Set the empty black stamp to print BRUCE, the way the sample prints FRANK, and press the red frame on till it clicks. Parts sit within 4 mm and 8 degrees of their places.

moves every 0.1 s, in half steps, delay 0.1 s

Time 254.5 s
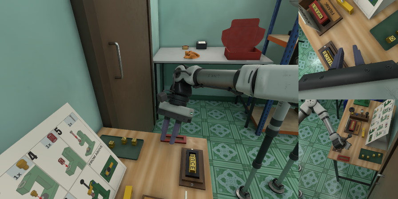C530 R500601350462585464434502575026e579534303

R372498542509588510500
R374498544505586516500
R374498542501584524500
R374502542498580530500
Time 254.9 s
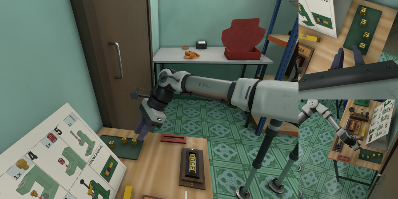C530 R478601357445583491479496598026e577544302

R382512538496570532500
R404534531497550528500
R433552521497530520500
R465556510499514510500
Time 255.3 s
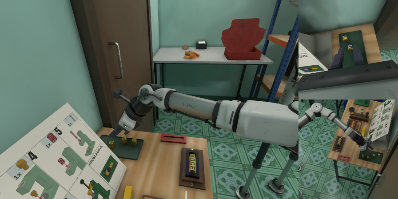C530 R457605364432572516522499598026e571556305

R488544505500506504500
R500526502
hold
hold
